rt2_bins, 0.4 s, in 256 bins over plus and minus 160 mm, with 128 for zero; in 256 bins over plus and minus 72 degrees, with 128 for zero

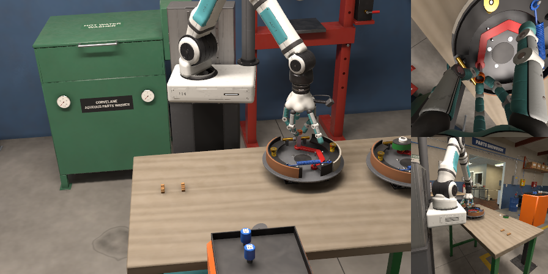R 310 379 125, -1 1 -100, 35 -93 -2, 19, tips 0 -16 146, 100 -33 140, 10 15 147, -11 16 146, -94 -30 144. Base. Camera 1966 267 1006, -87 -11 -48, -11 99 -4

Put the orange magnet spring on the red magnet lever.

0 128 128 122 128 128 128 248 128 128 128 128 128 128 128 128 128 128 128 128 128 128 128 128 128 128
